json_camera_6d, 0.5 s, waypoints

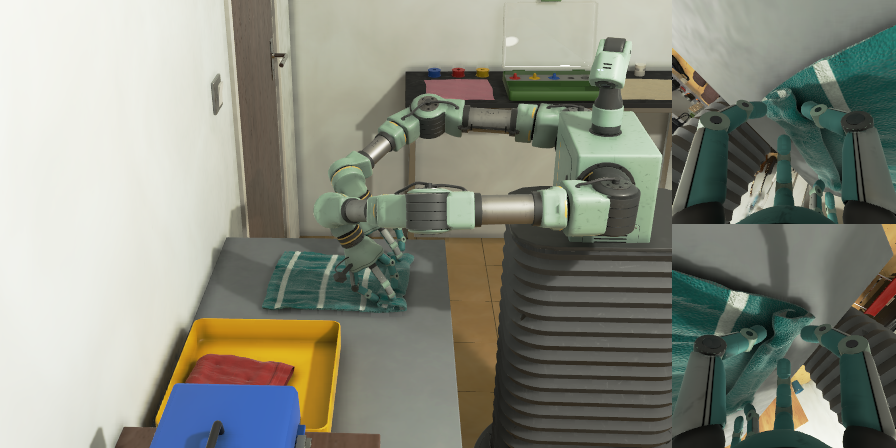R 146 75 2200, 51 80 31, 85 -40 -35, 46, tips 0 -31 147, 26 15 146, -26 15 146. L 117 159 2035, 51 80 31, -84 40 36, 46, tips 0 31 147, 26 -15 147, -27 -15 147. Base. Camera 1891, -2 -89 -45
{"right": {"position": [0.146, 0.075, 2.200], "rotation": [0.158, -0.446, 0.881, 0.845, -0.400, -0.354], "gripper": 0.046, "thumb": [0.000, -0.031, 0.147], "index": [0.026, 0.015, 0.146], "middle": [-0.026, 0.015, 0.146]}, "left": {"position": [0.117, 0.159, 2.035], "rotation": [-0.159, 0.447, -0.880, -0.845, 0.400, 0.356], "gripper": 0.046, "thumb": [0.000, 0.031, 0.147], "index": [0.026, -0.015, 0.147], "middle": [-0.027, -0.015, 0.147]}, "base": [0.000, 0.000, 0.000]}

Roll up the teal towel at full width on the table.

{"right": {"position": [0.139, 0.077, 2.201], "rotation": [0.160, -0.446, 0.880, 0.987, 0.054, -0.152], "gripper": 0.043, "thumb": [0.000, -0.029, 0.147], "index": [0.026, 0.015, 0.146], "middle": [-0.026, 0.015, 0.146]}, "left": {"position": [0.110, 0.160, 2.037], "rotation": [-0.162, 0.446, -0.880, -0.987, -0.052, 0.155], "gripper": 0.043, "thumb": [0.000, 0.030, 0.147], "index": [0.026, -0.015, 0.147], "middle": [-0.026, -0.014, 0.147]}, "base": [0.000, 0.000, 0.000]}
